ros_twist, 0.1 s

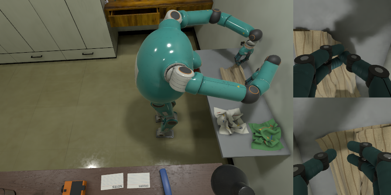R 545 -104 909, -2 0 -100, -100 0 2, 16, tips 0 -17 145, 12 16 148, -12 15 148. L 528 104 918, 0 -2 -100, 100 1 0, 0, tips 0 4 145, 12 -5 146, -12 -6 147. Base. Camera -124 -741 1840, -3 53 -85, 100 -2 -5

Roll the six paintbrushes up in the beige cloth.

right_twist: {linear: {x: 0.036, y: 0.012, z: -0.030}, angular: {x: 0.02, y: 0.02, z: 0.02}}
right_gripper: {position: 0.043}
right_thumb: {thumb_x: 0.000, thumb_y: 0.000, thumb_z: 0.000}
right_index: {index_x: 0.000, index_y: 0.000, index_z: 0.000}
right_middle: {middle_x: 0.000, middle_y: 0.000, middle_z: 0.000}
left_twist: {linear: {x: 0.000, y: 0.000, z: 0.000}, angular: {x: 0.00, y: 0.00, z: 0.00}}
left_gripper: {position: 0.000}
left_thumb: {thumb_x: 0.000, thumb_y: 0.000, thumb_z: 0.000}
left_index: {index_x: 0.000, index_y: 0.000, index_z: 0.000}
left_middle: {middle_x: 0.000, middle_y: 0.000, middle_z: 0.000}
cmd_vel: {linear: {x: 0.000, y: 0.000}, angular: {z: 0.00}}
